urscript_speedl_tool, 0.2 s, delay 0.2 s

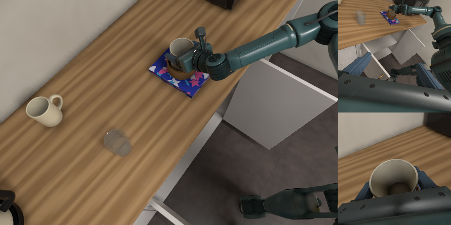R 3 612 525, -51 46 72, 81 -2 59, 84. L 79 428 -246, 7 51 86, 98 -21 4, 110. Camera 1625, -5 91 42, 100 5 0

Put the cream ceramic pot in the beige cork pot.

speedl(in_tool([0.000, 0.000, 0.000, 0.00, 0.00, 0.00]), a=5) # right
rq_move(1) # right
speedl(in_tool([0.000, 0.000, 0.000, 0.00, 0.00, 0.00]), a=5) # left
rq_move(0) # left
